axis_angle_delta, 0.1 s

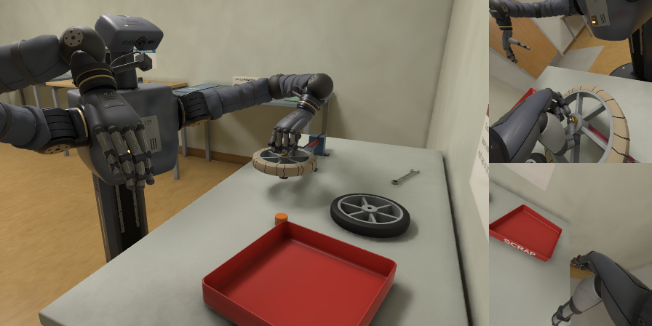R 530 -209 222, 0 0 -100, 100 0 0, 96, tips 15 -12 123, 21 106 124, 4 106 125, -13 107 122, -28 104 102. L 441 287 114, -1 -5 -100, 12 99 -5, 9, tips 17 -30 107, 18 -64 108, 6 -44 74, -10 -40 66, -22 -39 59. Base. Camera 1069 -427 434, -70 62 -35, 66 75 0

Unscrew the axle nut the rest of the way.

right position: 0.0 0.0 0.0; thumb: 0.0 0.0 0.0; index: 0.0 0.0 0.0; ring: 0.0 0.0 0.0; little: 0.0 0.0 0.0
left position: 0.1 -0.1 0.0; rotation: 0.00 0.00 -1.00 20.9; gripper: 0.9; thumb: 0.0 0.0 0.0; index: 0.0 0.0 0.0; middle: 0.0 0.0 0.0; ring: 0.0 0.0 0.0; little: 0.0 0.0 0.0
base: 0.0 0.0 0.0
